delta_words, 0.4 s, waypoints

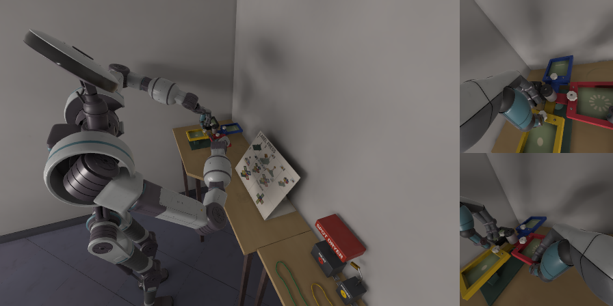R -64 925 1253, -48 67 57, 76 0 65, 1, tips 24 42 153, 27 70 155, 9 56 78. L -145 866 1400, 0 100 0, -49 0 -87, 27, tips 21 -34 154, 33 -82 155, 9 -82 154. Base. Camera 1019, 2 62 78, 100 -3 0

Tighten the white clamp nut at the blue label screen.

R left 1 down 1 away 1 ccw 1 close 1t499529488i503472487m500499501 L right 33 up 22 away 28 ccw 11 open 6t500503500i500498500m500498500 B500500500
